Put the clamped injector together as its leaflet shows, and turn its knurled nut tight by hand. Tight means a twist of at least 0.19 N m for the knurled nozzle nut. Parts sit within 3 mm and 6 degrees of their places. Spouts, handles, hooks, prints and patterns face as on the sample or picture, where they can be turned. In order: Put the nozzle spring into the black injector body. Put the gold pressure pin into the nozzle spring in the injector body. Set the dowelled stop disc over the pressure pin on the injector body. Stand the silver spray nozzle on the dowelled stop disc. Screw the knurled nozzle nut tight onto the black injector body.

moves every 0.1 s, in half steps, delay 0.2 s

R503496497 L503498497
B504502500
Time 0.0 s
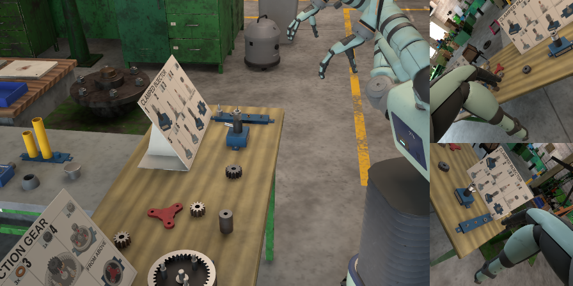C532 R574639656500600500401500483080t513490603i518589604m503590605e658635672 L581630550500600500599500517081t513510603i518411604m503410605e621611485

B516506500
B530511500
B542515500
B549517500
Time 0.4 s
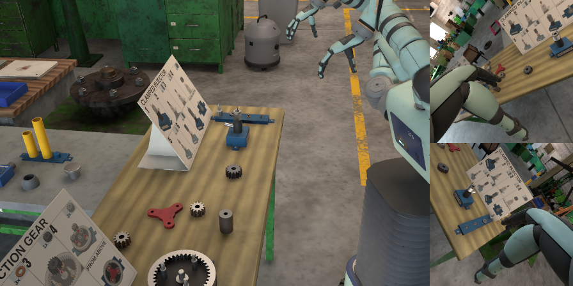C532 R570639653499600500401499483080t513490603i518589604m503590605e651634669 L577629547499600500599501517081t513510603i518411604m503410605e614612481

B551518500
B547517500
B538514500
B524509500
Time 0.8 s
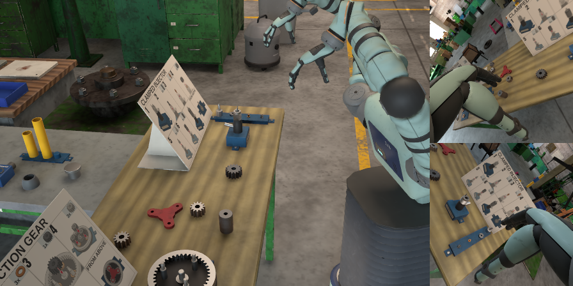C532 R547640640501600500401501483080t513490603i518589604m503590605e631635657 L554631534501600500599499517081t513510603i518411604m503410605e594612470

B510504500
hold
L510494505
hold
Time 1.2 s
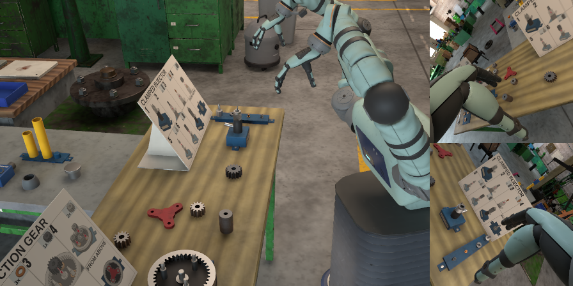C532 R542639637500600500401500483080t513490603i518589604m503590605e626635654 L550630531500600500599500517081t513510603i518411604m503410605e589611467

hold
hold
hold
hold
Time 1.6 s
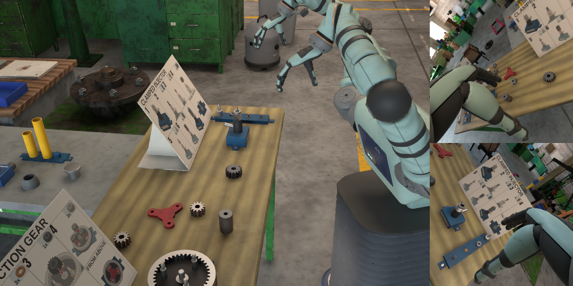C532 R542640637500600500401500483080t513490603i518589604m503590605e625635654 L549630531500600500599500517081t513510603i518411604m503410605e588612466

hold
hold
hold
Ri499500500m500494500
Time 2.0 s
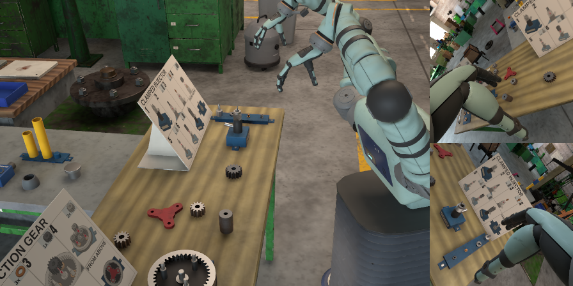C532 R542639637500600500401500483080t513490603i518589604m503590605e626635654 L550630532500600500599500517081t513510603i518411604m503410605e589611467

Ri497500500m500472495
Ri496500500m501453477
Ri496500500m502456463
Rm502474466
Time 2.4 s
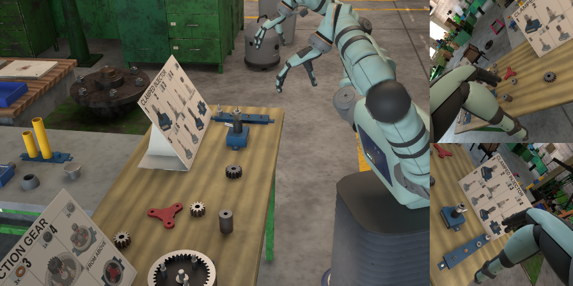C532 R542639637500600500401500483073t513490603i515589604m503563600e626635654 L549630531500600500599500517081t513510603i518411604m503410605e589611467

hold
Rm500498493
Rm500499495
R503500497t500502501i500497501 L505496493
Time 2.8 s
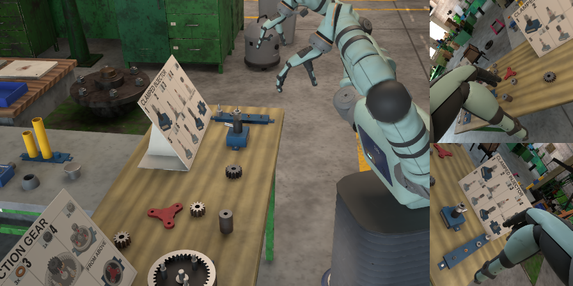C532 R542639637500600500401500483060t513490603i513588604m505537567e625635654 L549630531500600500599500517081t513510603i518411604m503410605e589611467

R501518499t500508501i500492501m500500497e494516514 L504492472
R497538500t500511501i500488501e490534528 L506486449
R493562501t500512501i500489500e488552538 L506484438
R490582501e489562539 L506484435
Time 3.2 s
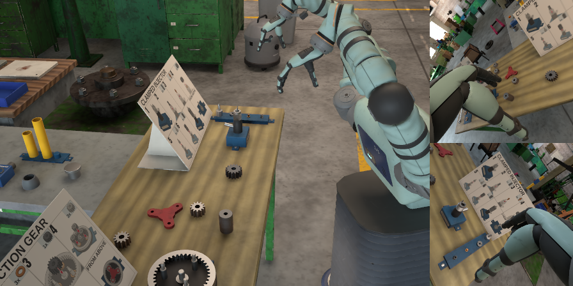C532 R542644637500600500401500483051t513494604i513580607m505537563e625639657 L550629526500600500599500517081t513510603i518411604m503410605e590612462

R490590501t500506499i500494499e494560532 L506484438
R490590501t500504498i500490499e505544520 L508484440
R490590501t500507499i500489500e511528509 L508484437
R490592501t500510500i500488500e512520505 L508484437
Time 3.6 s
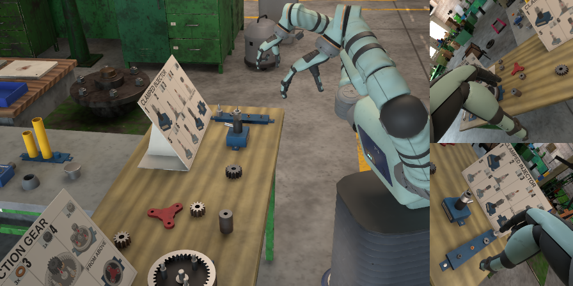C532 R539665638500600500401500483035t513505605i513569605m505537563e625651664 L550626512500600500599500517081t513510603i518411604m503410605e594614451

R490592501t500511500i500495500e510516502 L506484438
R491592502t500511500i500495500e507512502 L506484438
R491590502t500501500i500496500e501510504 L506486438
R493582501t501512497i502483495m500500498e496508504 L506484438
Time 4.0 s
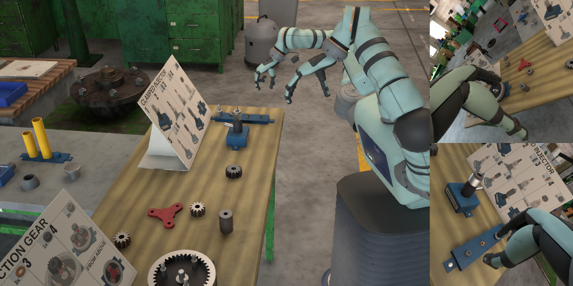C532 R536686639500600500401500483019t513516605i513560605m505537563e628655664 L551623498500600500599500517081t513510603i518411604m503410605e598617442

R497562500t500503500i500499500m501500500 L506484438
R499540499t500509498i500493498m500500499 L507486442
R501518499t501518495i502487495m500500498 L506490465
Rt499500500i500501500m500500501
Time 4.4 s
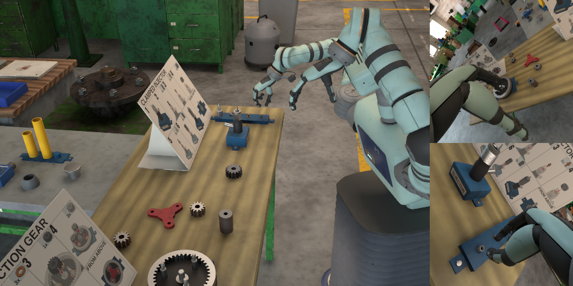C532 R534702639500600500401500483009t513523604i514552604m506537562e628656665 L552620485500600500599500517081t513510603i518411604m503410605e602621435

Rt499494502i498509503m500500501
L503498500
hold
R501496499i500503500
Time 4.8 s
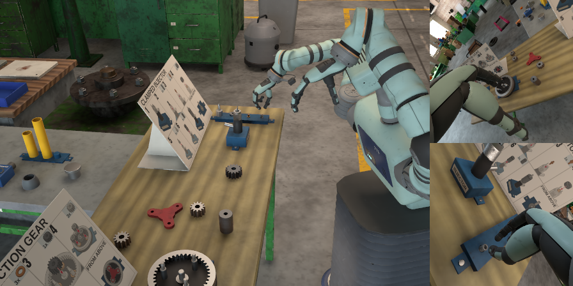C532 R535702639500600500401500483009t512523604i513554605m505537562e628656665 L552620484500600500599500517081t513510603i518411604m503410605e603621435

R501494499 L504496496
R503494497
R503494497
L504496499
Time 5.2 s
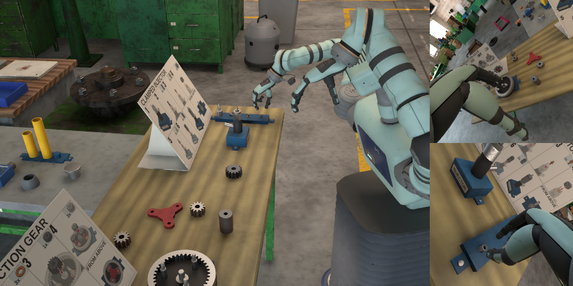C532 R534702639500600500401500483013t512521605i513557605m505537562e628656665 L552620483500600500599500517081t513510603i518411604m503410605e603621434

hold
hold
R501510499
R501524499
R501528499
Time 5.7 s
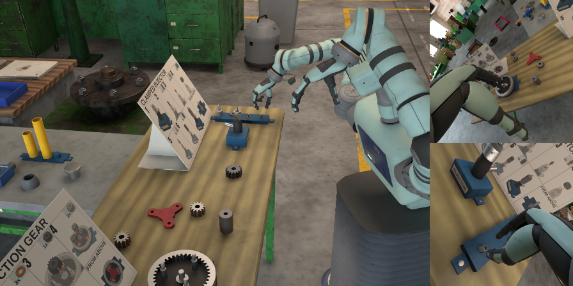C532 R534702639500600500401500483013t512521605i513557605m505537562e628656665 L553620483500600500599500517081t513510603i518411604m503410605e603621435

R501526501t501504500i500497500
R503518500t500507500i500495500
R501510499i500495500
R501504499t500505500i500495500
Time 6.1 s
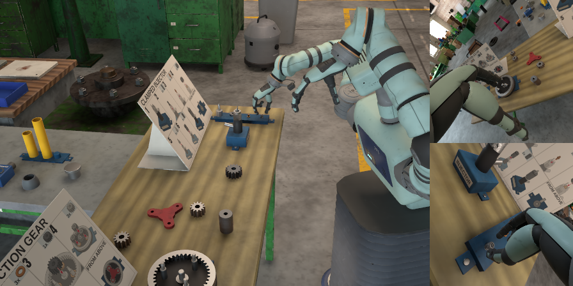C532 R534709639500600500401500483011t513523605i513556605m505537562e627656665 L553620483500600500599500517081t513510603i518411604m503410605e603621435

R501502499t500505500i500495500
Rt500505500i500495500
Rt500501500i500498500
Rt501505498i501495498m500500499
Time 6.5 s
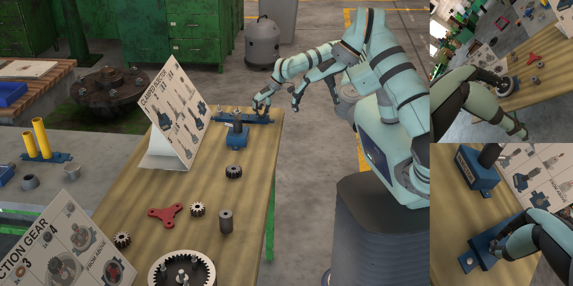C532 R534711639500600500401500483002t513528605i513551606m505537562e627656665 L553620483500600500599500517081t513510603i518411604m503410605e603621435

Rt501508497i501491497m500500497
hold
Rt501510497m500500497
Rt501509497i502491497m500500497
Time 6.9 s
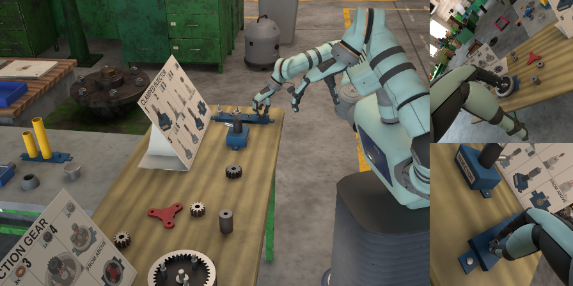C532 R534711639500600500401500483001t513529605i513549605m505537561e627656665 L553620483500600500599500517081t513510603i518411604m503410605e603621435

hold
Rm500500497
Rt501507498i501493498
Rt500504499i500496499m500500498
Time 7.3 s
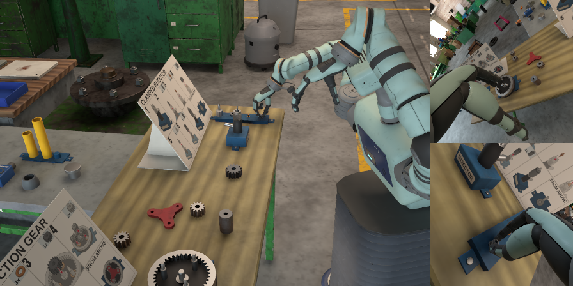C532 R534711639500600500401500483001t513530604i514549606m505537557e627656665 L553620483500600500599500517081t513510603i518411604m503410605e603621435

R503490500e498508504
R503480500500500503500m500500501
R503462497500504506500t501505499
R500446494501508507500 L503498497
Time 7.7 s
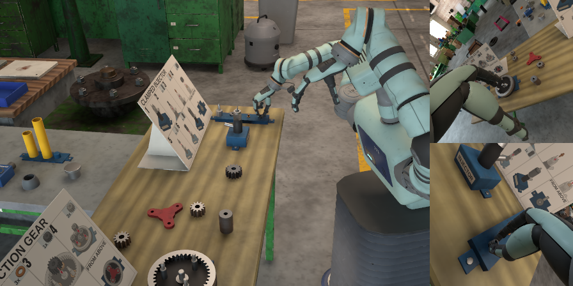C532 R534710639500600500401500483001t513529604i513550606m505537555e628657665 L553620483500600500599500517081t513510603i518411604m503410605e603620435

R492428483499510511500
R486416469499512514500e487492501
R478416458499514514500e467488505
R470422449501514516500i501494498e452482506
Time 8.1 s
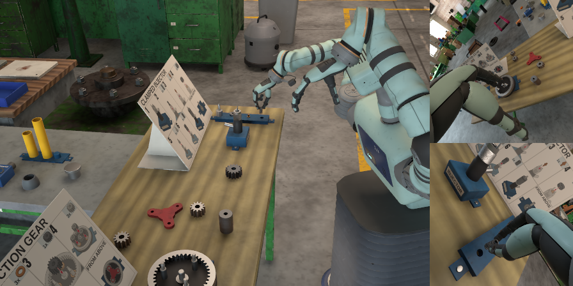C532 R533697636493600500401493490001t513529605i513550606m505537557e628655664 L553620483500600500599500517081t513510603i518411604m503410605e603621434

R465430440501514516500t500506498i501493498e435480505
R463436434499514514500t500507498i501492498m500500499e419486505
R459442430499514514500t500508497i501492497m500500498e402490504
R457450428499514517500t500509497i501491497e387498499
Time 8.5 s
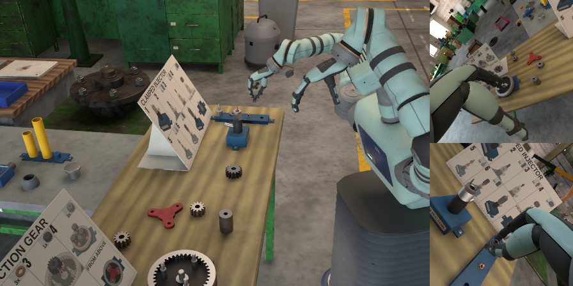C532 R525680625482598502402482501001t513529605i513550606m505537557e615651666 L553620483500600500599500517081t513510603i518411604m503410605e603621434

R456462427499514517500m500500498
R459474430501514516500m500501498
R470494446501512513500
R483510466499508511500
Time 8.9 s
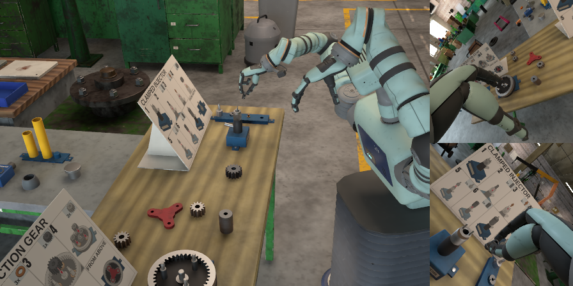C532 R515671609472596504405471511001t513530604i513549606m506537554e589652664 L553620483500600500599500517081t513510603i518411604m503410605e603620434

R495510486t501507498i501493498
R503502497500502503500t501505499i501495499m500499501
Rm500499502
Rt501504499m500499503
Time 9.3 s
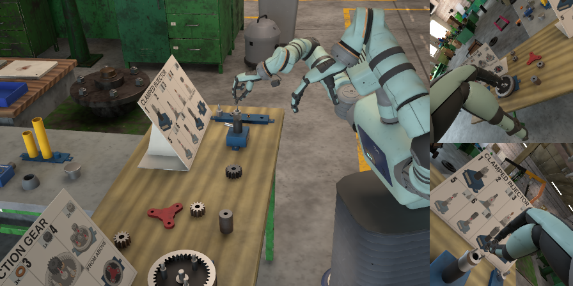C532 R511673603466594506408466516001t513530604i513549606m506538553e582654662 L553620483500600500599500517081t513510603i518411604m503410605e603620434

hold
hold
hold
R503498500
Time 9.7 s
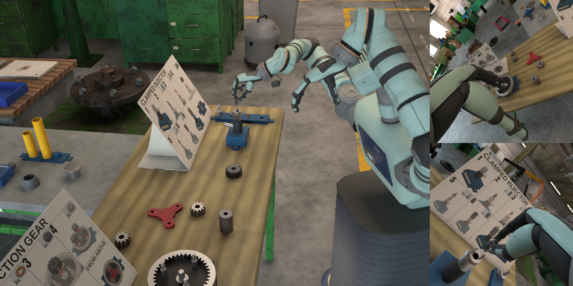C532 R511673603466594506408465517001t513529605i513550606m506537556e582654662 L553620483500600500599500517081t513510603i518411604m503410605e603620434

hold
hold
hold
R503502500501500504500
R503508500504500507500
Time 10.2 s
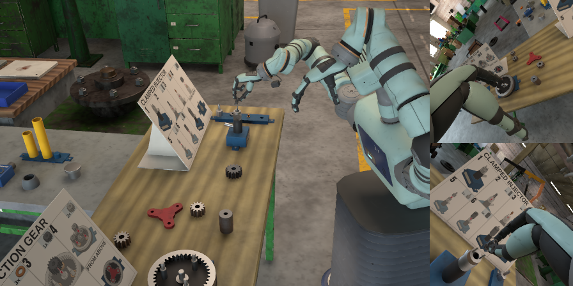C532 R511673603466594506408465517001t513529605i513549606m506537556e582654662 L553620483500600500599500517081t513510603i518411604m503410605e603620434

R504512499503500506500
R504514499
R503514500501500501500
R501512499
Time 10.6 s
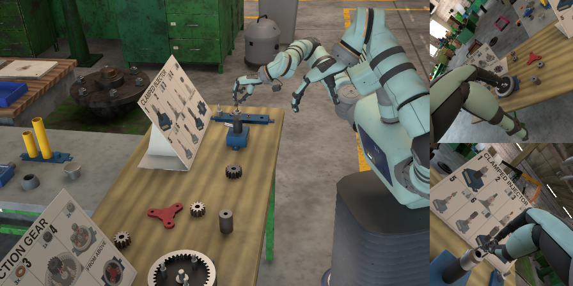C532 R511676603462592507409462516001t513529605i513549606m506537556e583654663 L553620483500600500599500517081t513510603i518411604m503410605e603620434

R503508497
R504506499
R507502499
R509500498
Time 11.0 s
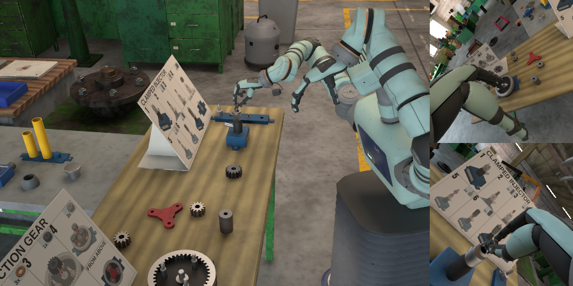C532 R511679603462592508409461516001t513529605i513549606m506537556e583654663 L553620483500600500599500517081t513510603i518411604m503410605e603620434

R507498499
R506498500499500499500
R500500500498500489500
R496500501497500479500
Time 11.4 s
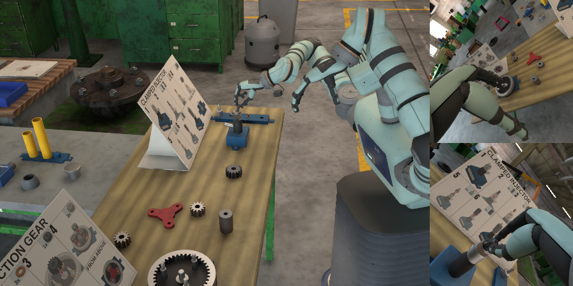C532 R512680603462592507409462516001t513529605i513549606m506537556e584654663 L553620483500600500599500517081t513510603i518411604m503410605e603620434

R492500500494500473500
R490502501494500473500
R496500501498500483500
hold
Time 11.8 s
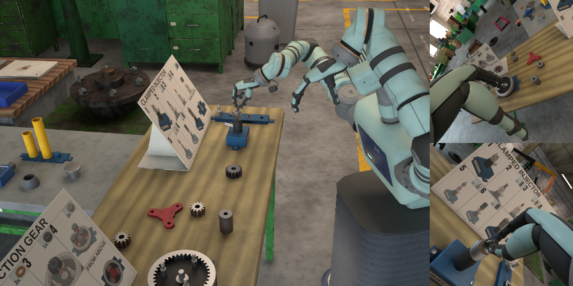C532 R511681603481598504403480517001t513529605i513549606m506537556e579655662 L553620483500600500599500517081t513510603i518411604m503410605e603620434

hold
hold
hold
hold
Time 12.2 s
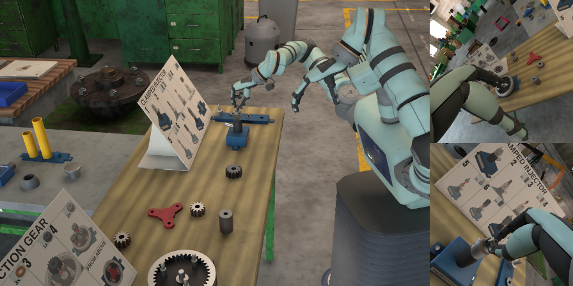C532 R511681603483598504403483517001t513529605i513549606m506537556e579655661 L553620483500600500599500517081t513510603i518411604m503410605e603620434

R497500500498500491500
R494504500497500481500t499505499m500500501
R496508501498500483500
R497508500498500489500
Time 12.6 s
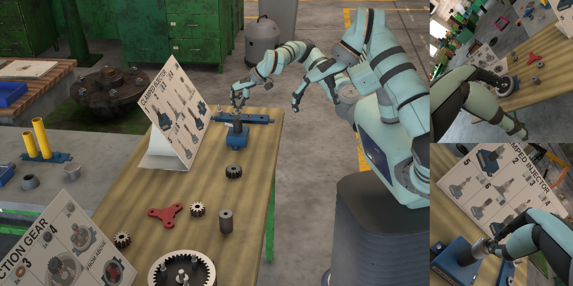C532 R510682603490599503402490517001t513529605i513549606m506537556e577656661 L553620483500600500599500517081t513510603i518411604m503410605e603620434

hold
hold
hold
Rt500501500i500502500
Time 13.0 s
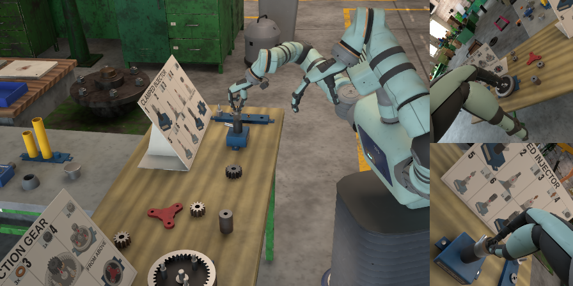C532 R509683603495600502402495517002t512529605i513549606m506537557e575656660 L553620483500600500599500517081t513510603i518411604m503410605e603620434

Rt500487502i499516502m500500502
Rt500476501i499526501
Rt500465498i499530499
Rt500471497i500520498m500500502
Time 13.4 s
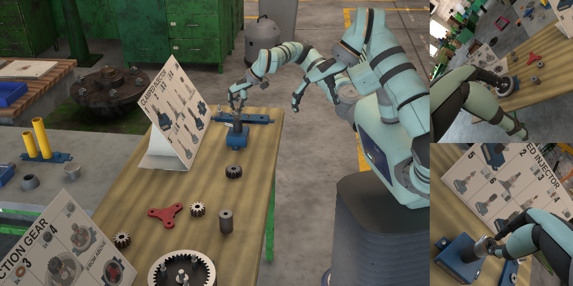C532 R509683603495600502402495517018t512519607i513562608m506537559e575656660 L553620483500600500599500517081t513510603i518411604m503410605e603620434

Rt500481497i500517497m500500504
hold
hold
hold
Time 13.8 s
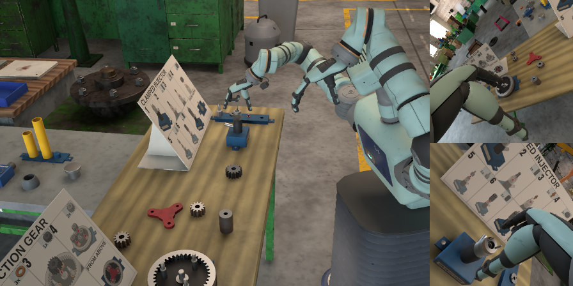C532 R509683603495600502402495517058t512491604i512587605m506537562e575656660 L553620483500600500599500517081t513510603i518411604m503410605e603620434

R504478504t500505501i500494501
R508462515t500509499i500488494
R516482545t500512495i500488492
R525510576499500499500t500513488i500492488
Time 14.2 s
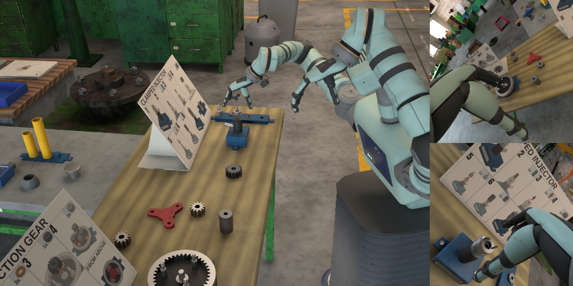C532 R510679605495600502402495517051t513495604i512581606m506537563e577655660 L552620483500600500599500517081t513510603i518411604m503410605e603620434

R530530591t500511487i500493489
R530540591500502497500t501511491i501490494
R528548585500502497500t501511496i501489497e585486505
R524556578499500496500t501510498i501491499e571494501
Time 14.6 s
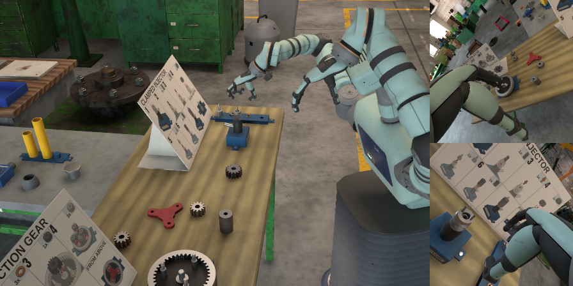C532 R516685624497600501402496518030t513510592i513568592m506537563e599650665 L553620484500600500599500517081t513510603i518411604m503410605e603620434

R522562569t501511499e552496499
R521564559499500499500i501495500e536498498
R515556538499500499500t500503500i500499500
R508542517t499495500i500497499m500500499
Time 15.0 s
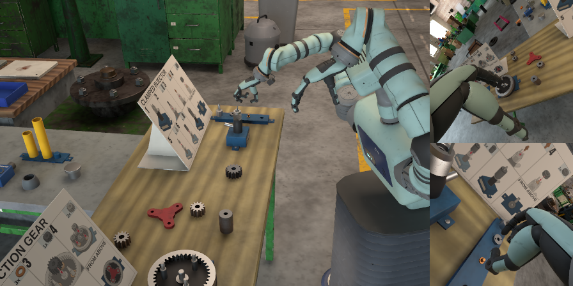C532 R520700639499600500402499518013t514522590i514559592m506537563e613649665 L552620483500600500599500517081t513510603i518411604m503410605e603621434

R504520504501502499500t500496500i500498500
R501504499t500501500i500497500
R501496499500500500500
Rt501504500i500499500
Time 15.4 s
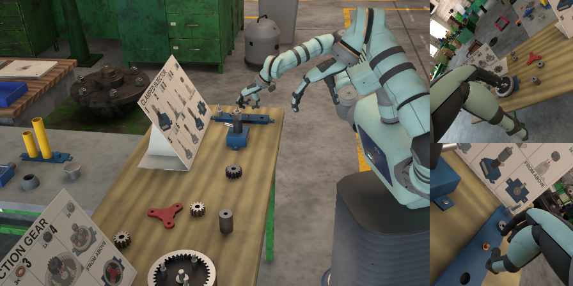C532 R521706642500600500402500518014t514520591i514556591m506537562e613649665 L552620483500600500599500517081t513510603i518411604m503410605e603621434

Rt500501499i500497499
Rt500501500i500499500m500500501
Ri500498499m499500500
Rt500503499i500497499m500500498
Rt500501500i500501500m499500500
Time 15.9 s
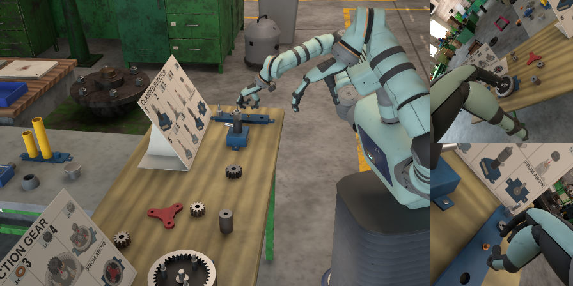C532 R521706642500600500402500518008t514524590i515553591m505537562e613649665 L553620483500600500599500517081t513510603i518411604m503410605e603621434

Rm500500501
R501496499
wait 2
R501510499
R500526497
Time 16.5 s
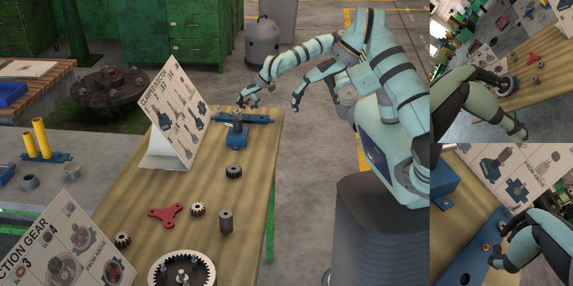C532 R521706642500600500402500518009t514524590i515555591m505537563e613649665 L553620483500600500599500517081t513510603i518411604m503410605e603621434

R500530497
R503526497t500503500i500498500
R503518497t500505500i500496500
R501512499i500496500
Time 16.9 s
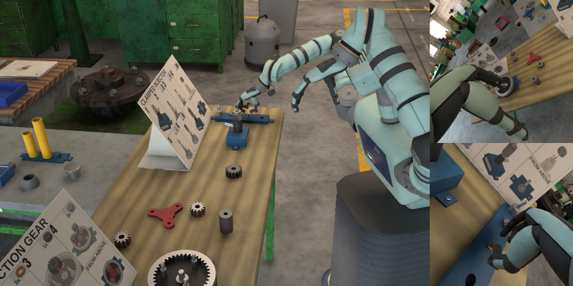C532 R521712642500600500402500518009t514524590i515555591m505537563e611649665 L553620483500600500599500517081t513510603i518411604m503410605e603621434

R503506500i500495500
R503502500t500497500i500495500
hold
Ri500495500
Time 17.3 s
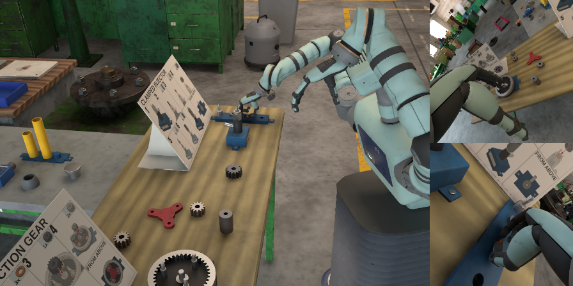C532 R521715642499600500402499518002t514529590i515550591m505537563e610649665 L553620483500600500599500517081t513510603i518411604m503410605e603621434

Ri501495500
Ri501495500
Rt500500501i500499499
Rt501503500i500498498m500500498
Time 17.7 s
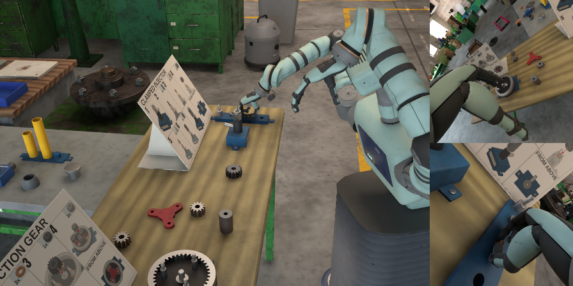C532 R521715641500600500402500518002t514526589i516546592m505537563e610649665 L553620483500600500599500517081t513510603i518411604m503410605e603621434

Rm500500497
Rt501503500i501496498
Rm500500497
Rt500503500i501495498m500500497
